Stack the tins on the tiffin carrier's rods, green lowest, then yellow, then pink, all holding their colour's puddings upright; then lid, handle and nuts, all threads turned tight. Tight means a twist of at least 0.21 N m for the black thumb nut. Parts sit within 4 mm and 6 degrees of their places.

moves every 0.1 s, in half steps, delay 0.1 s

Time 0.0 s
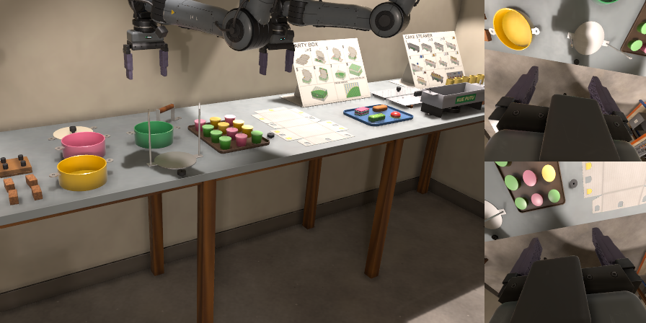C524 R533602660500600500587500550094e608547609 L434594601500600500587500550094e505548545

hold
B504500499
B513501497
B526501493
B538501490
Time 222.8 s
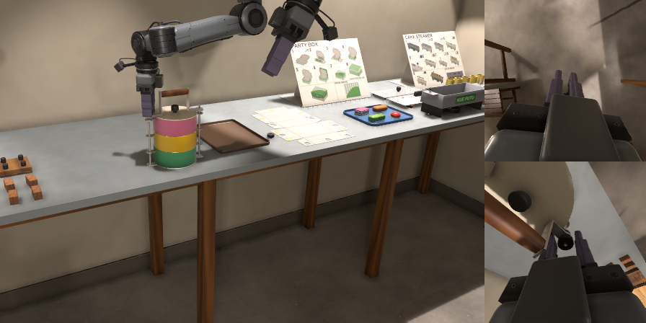C524 R433626609500600500497500400035e507555633 L515562494458583462478532592015e603485476

R500498500500430500500
R499500501500400500500
R500500500500392500500e513504551
R500500500500390500500
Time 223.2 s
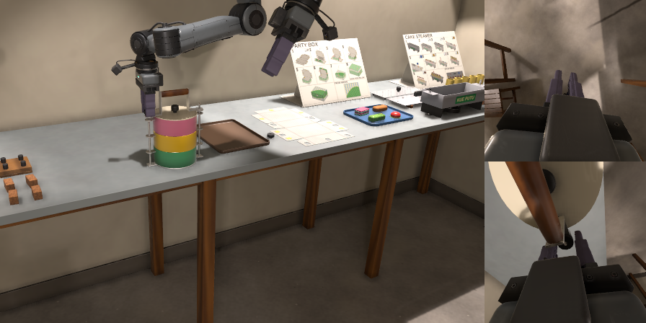C524 R432626609500600501551500414035e507556640 L515562494458583462478532592015e604485476

R501500501499390501500
R501500499497392500500
R501500499499392499500
R499500501500392500500
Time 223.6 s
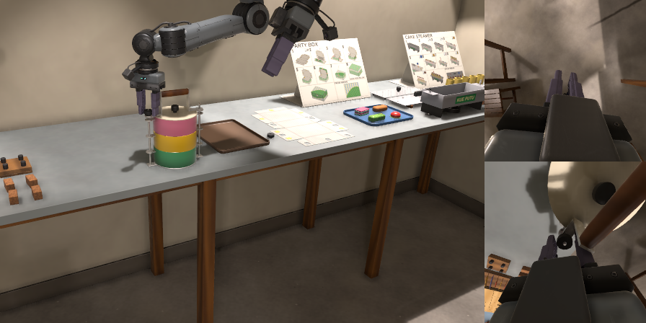C524 R433626609500600500598500481035e509556648 L515562494458583462478532592015e604485476

R499500501499392501500
R500500500499416499500
R501500499500462500500
hold
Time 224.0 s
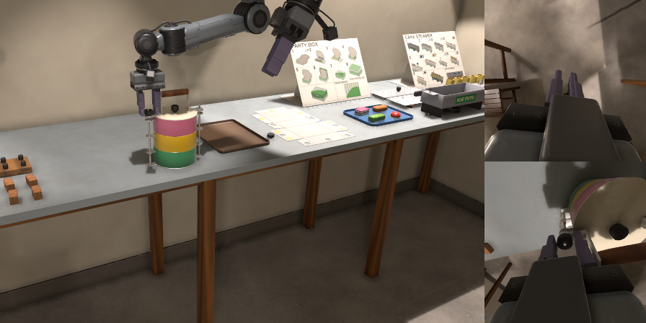C524 R433626609500600500588500547035e510556652 L515562494458583462478532592015e604485476

R500500500
hold
hold
R500484500
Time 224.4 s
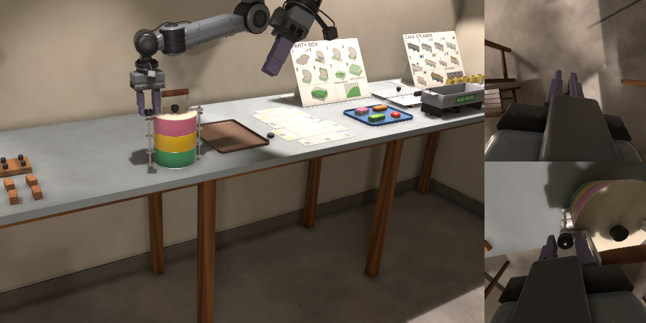C524 R433626609500600500588500548035e510555652 L515562494458583462478532592015e604485476

R500462500
R500436500
R500420500
R500420500
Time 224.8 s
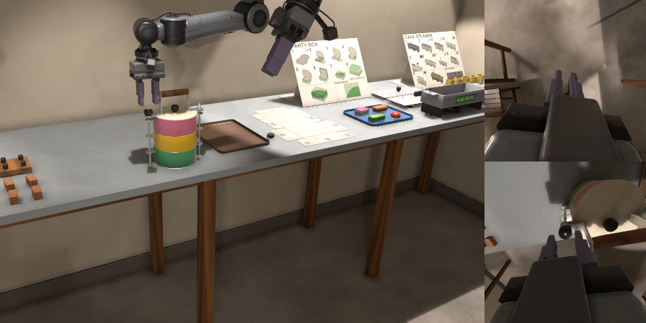C524 R433615609499600500588501548035e510555655 L515562494458583462478532592015e604485476

R500432500
R500452500e494502506
R500470500e499502499
R501484499e499500499
